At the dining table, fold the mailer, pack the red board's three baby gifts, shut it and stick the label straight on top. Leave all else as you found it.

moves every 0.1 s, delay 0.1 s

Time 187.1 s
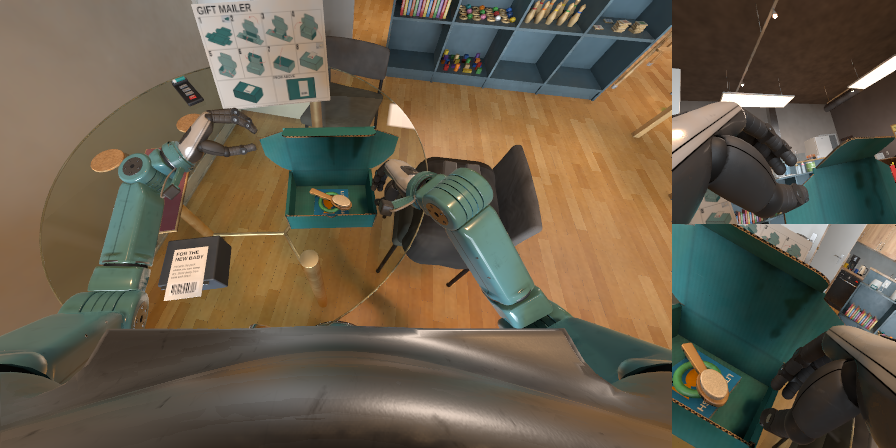C562 R530607334463592513502486599022t515529624i521565625m504565625e591602254 L453589357588541523482575436022t515472625i521435625m505434625e405598262 E500562

R534492520497503525500 L492514510471488499500
R528492528497504524500 L493513510471488499500
R522492537497504522500 L495512510471488499500
R514492544497503520500 L499511511470488499500
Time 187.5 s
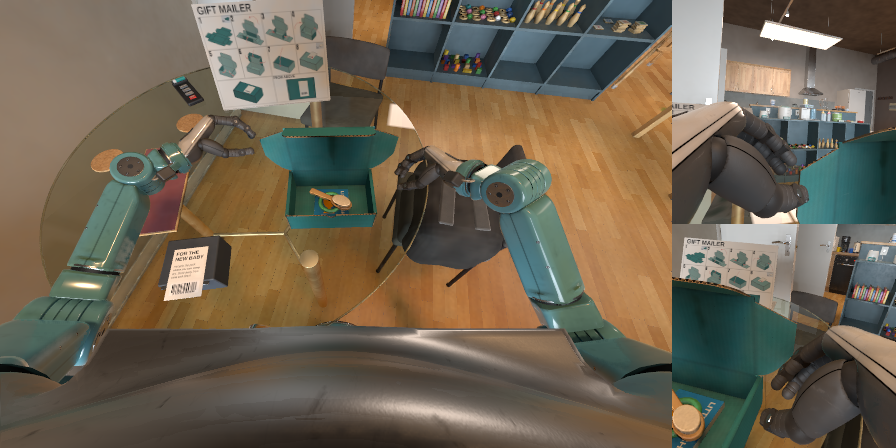C562 R542603344434574512510493599022t515529624i521565625m504565625e597599254 L450595361585549518496541409022t515472625i521435625m505434625e394590261 E500562

R508493546498502518500 L503509510471488499500
R504495538498502514500 L503506508477490499500
R502497527499502510500 L502504505483492499500
R500498514 L501503503490496499500
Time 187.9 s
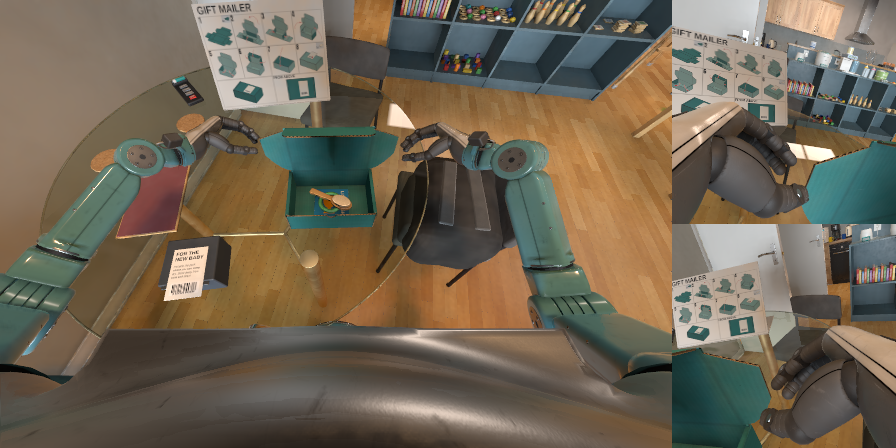C562 R545599361418556512514499599022t515529624i521565625m504565625e593597265 L450599364583554512510506401022t515472625i521435625m505434625e389582266 E500562

R499499505
R499500501500500500500 L500500500
hold
hold
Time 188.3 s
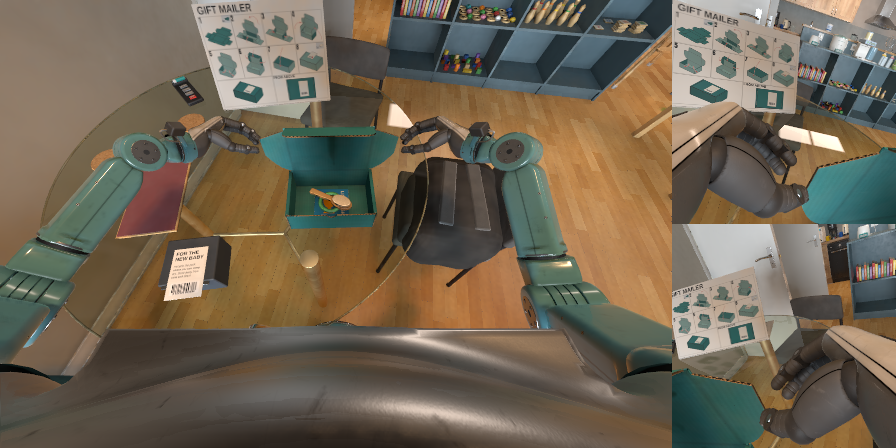C562 R545599364417554512515500599022t515529624i521565625m504565625e593597266 L451599365584554511513500401022t515472625i521435625m505434625e389582267 E500562

R489501501500498499500 L511500496500498501500
R479501503500497499500 L521500493500496501500
R479500503500498499500 L522500495
R484499501t500502500i500498500m500498500 L516500498500499500500t500495500i500502500m500503500
